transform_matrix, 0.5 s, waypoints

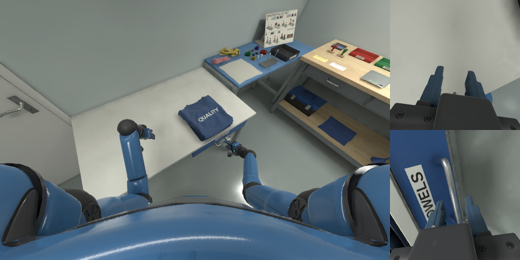R 560 -251 715, 68 44 -59, -50 -32 -81, 36. L 482 270 961, 33 -7 -94, -2 -100 7, 40. Base. Head 0 57. Camera 100 0 1632, 54 0 -84, 0 -100 0
right matrix: 0.545 -0.496 0.676 0.560 -0.839 -0.321 0.441 -0.251 -0.002 -0.807 -0.591 0.715; gripper: 0.036
left matrix: 0.942 -0.024 0.334 0.482 0.001 -0.997 -0.073 0.270 0.335 0.069 -0.940 0.961; gripper: 0.040
base: 0.000 0.000 0.000
head: 0.000 0.999

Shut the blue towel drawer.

right matrix: 0.549 -0.488 0.678 0.520 -0.836 -0.318 0.447 -0.282 -0.003 -0.813 -0.583 0.753
left matrix: 0.942 -0.024 0.335 0.482 0.003 -0.997 -0.080 0.270 0.335 0.076 -0.939 0.961
head: 0.003 1.000
